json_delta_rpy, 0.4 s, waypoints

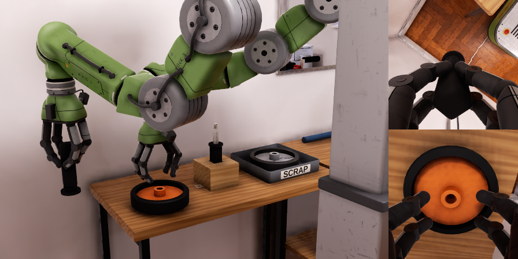R 517 84 822, -1 -1 -100, 0 100 -1, 54, tips 19 -35 147, 18 35 147, -18 35 147, -18 -35 147. L 461 345 934, 0 0 -100, -84 -54 0, 2, tips 18 9 146, 18 -10 146, -18 -10 146, -18 9 145. Base. Camera -495 673 1274, 79 -55 -27, -58 -82 -2

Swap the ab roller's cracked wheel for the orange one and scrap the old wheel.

{"right": {"position": {"x": 0.8, "y": -1.1, "z": -13.7}, "rotation": {"roll": 0.5, "pitch": -0.4, "yaw": 0.0}, "thumb": {"thumb_x": 0.1, "thumb_y": -0.5, "thumb_z": -0.7}, "index": {"index_x": 0.0, "index_y": -0.1, "index_z": 0.1}, "middle": {"middle_x": 0.0, "middle_y": 0.3, "middle_z": 0.0}, "ring": {"ring_x": 0.0, "ring_y": -0.2, "ring_z": 0.0}}, "left": {"position": {"x": 0.0, "y": -0.3, "z": 0.4}, "grip": 0.00, "thumb": {"thumb_x": -2.6, "thumb_y": -24.2, "thumb_z": -14.1}, "index": {"index_x": 4.0, "index_y": 34.0, "index_z": -21.0}, "middle": {"middle_x": 3.0, "middle_y": 34.0, "middle_z": -23.0}, "ring": {"ring_x": 4.0, "ring_y": -31.0, "ring_z": -19.0}}, "base": {"forward": 0.2, "left": 0.1, "turn_left": 0.0}}
